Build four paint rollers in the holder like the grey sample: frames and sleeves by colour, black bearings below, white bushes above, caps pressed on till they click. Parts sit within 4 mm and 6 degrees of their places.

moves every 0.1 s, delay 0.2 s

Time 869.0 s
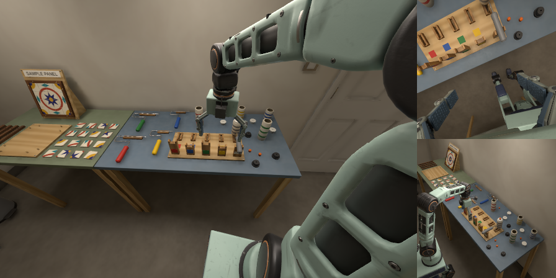C545 R516597348499600500598501481138e546502269

hold
B501502500
B505506500
B510513500
B515519500
B519524500
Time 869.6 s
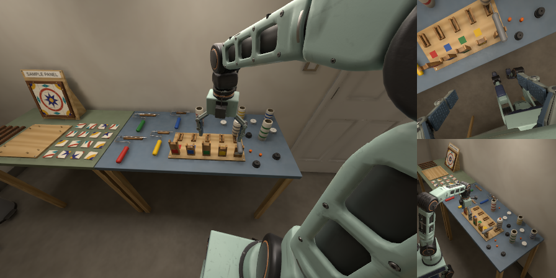C545 R515597348499600500598501481138e547502269

B522528500
B525532500
B526534501
B526535501
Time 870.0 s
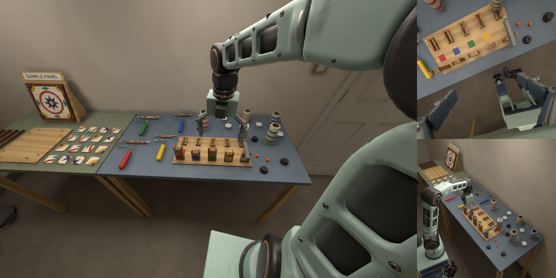C545 R515597348499600500598501481138e548502267

B526535500
B526533500
B524530500
B521527500
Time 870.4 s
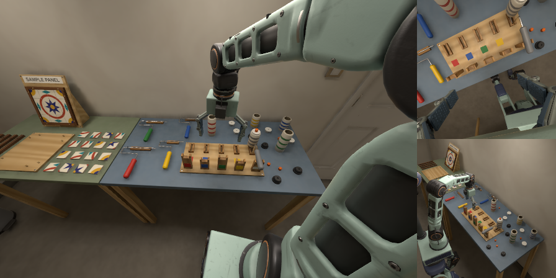C545 R516597348499600500598501481138e548502267

B517522500
B513516500
B508510500
hold
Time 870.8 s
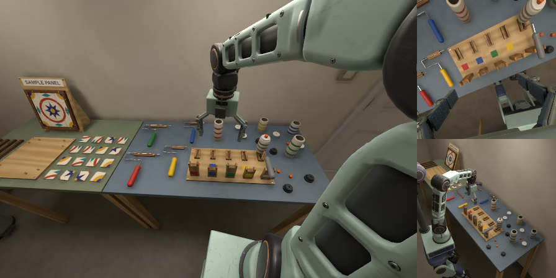C545 R516597348499600500598501481138e547502268

hold
hold
hold
hold
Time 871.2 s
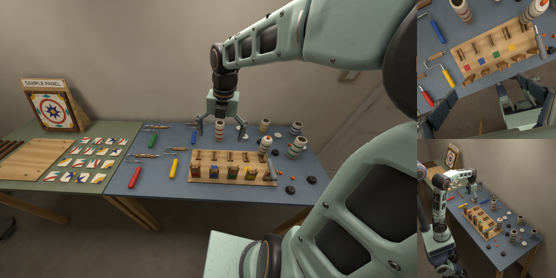C545 R516597348499600500598501481138e546502269

hold
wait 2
R499501501
R498503503501500499500
R497505506502501498500
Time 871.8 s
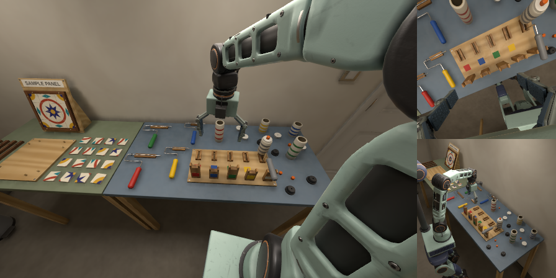C545 R516597348499600500598501481138e546502269

R495507508503501498500
R493509510505500497500e494501505
R491511511505500497500e492501505
R487511512506501497500e492502507
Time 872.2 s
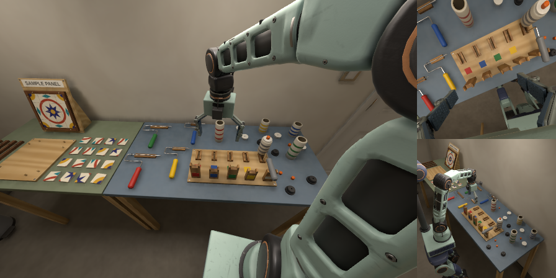C545 R514599351502600503598499480138e546503271

R486512514507501497500e492502508
R483514514508500496500e490503508
R481514514509499497500e488503508
R477514515509498497500e485503508
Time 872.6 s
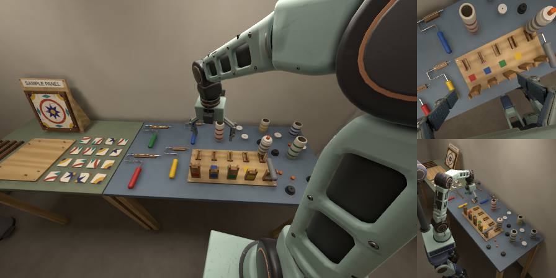C545 R509604355506599511598496479138e543504275

R475514513509497498500e484503507
R471514512510497499500e482504505
R470513510510497499500e481504504
R469512508510496500500e481503503
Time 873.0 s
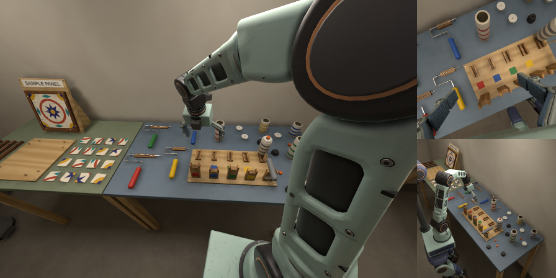C545 R500610361510597523598494480138e537505279

R468511506509495500500e481503501
R469509504508495501500e481504499
R470508502507495501500e483504498
R472507500507495501500e484503497
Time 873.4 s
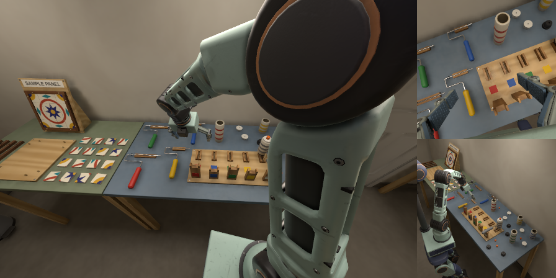C545 R486616365510592537599496485138e528507280

R476505499506496502500e486502496
R480504498504496502500e489502496
R483504498503497501500
R488503499502498501500
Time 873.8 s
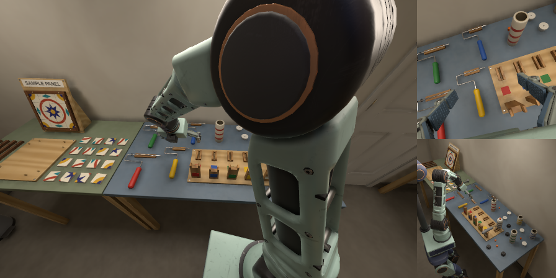C545 R473619365504588547600499492138e521508279

R493501499502498501500
hold
R499500500
hold
